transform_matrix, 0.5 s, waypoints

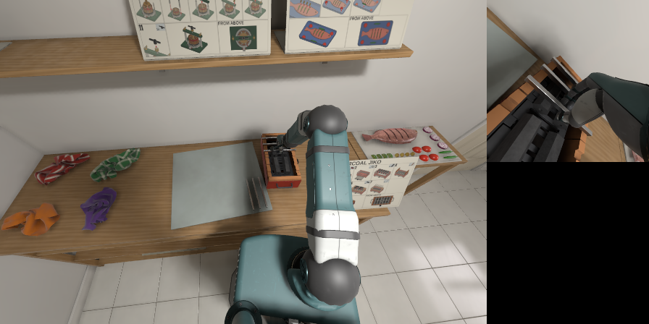R 691 48 139, 1 -8 -100, 99 16 -1, 16, tips 15 30 124, 22 62 126, 4 62 125. Base. Head 7 55. Camera 12 182 953, 57 7 -82, 12 -99 0
matrix: -0.159 0.987 0.007 0.691 0.984 0.159 -0.075 0.048 -0.076 -0.005 -0.997 0.139; gripper: 0.016; thumb: 0.015 0.030 0.124; index: 0.022 0.062 0.126; middle: 0.004 0.062 0.125
base: 0.000 0.000 0.000
head: 0.120 0.961

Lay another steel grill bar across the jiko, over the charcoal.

matrix: -0.172 0.983 0.072 0.653 0.983 0.176 -0.057 0.066 -0.069 0.061 -0.996 0.167; gripper: 0.017; thumb: 0.015 0.031 0.124; index: 0.022 0.064 0.126
